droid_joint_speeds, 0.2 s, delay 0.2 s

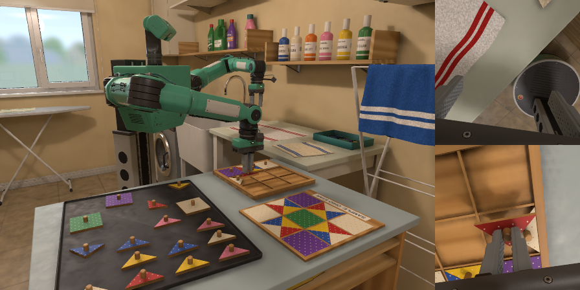R joints 95 34 -106 96 -88 76 92, 606 -151 64, 0 -1 -100, -51 -86 1, 11. L joints -9 105 17 127 106 -87 40, 406 412 221, 0 0 -100, 0 -100 0, 110. Torso joints 641. Base. Camera 1021 -1093 439, -48 84 -26, 87 50 -1

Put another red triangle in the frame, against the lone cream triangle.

[-0.11, -0.03, -0.04, -0.04, -0.09, -0.09, 0.01, 1.00, 0.00, 0.00, 0.00, 0.00, 0.00, 0.00, 0.00, 0.00, 0.000, 0.000, 0.000, 0.00]
